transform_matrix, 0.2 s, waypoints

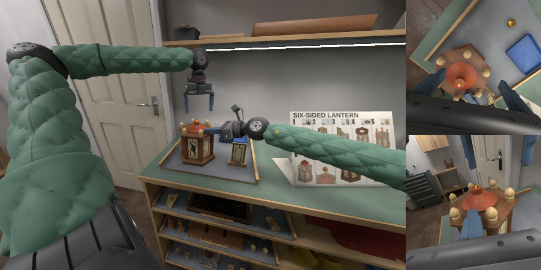R 529 445 176, -30 92 -23, 95 31 0, 0. L 566 537 249, 0 0 -100, 90 -44 0, 110. Base. Camera 123 70 420, 64 64 -43, 71 -71 0
right matrix: -0.072 0.950 -0.303 0.529 0.221 0.311 0.924 0.445 0.973 0.000 -0.233 0.176; gripper: 0.000
left matrix: 0.439 0.899 0.004 0.566 0.899 -0.439 0.004 0.537 0.005 0.002 -1.000 0.249; gripper: 0.110
base: 0.000 0.000 0.000

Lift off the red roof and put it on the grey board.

right matrix: -0.078 0.950 -0.303 0.528 0.247 0.313 0.917 0.446 0.966 -0.004 -0.259 0.167
left matrix: 0.473 0.881 -0.005 0.525 0.881 -0.473 0.000 0.514 -0.002 -0.004 -1.000 0.235
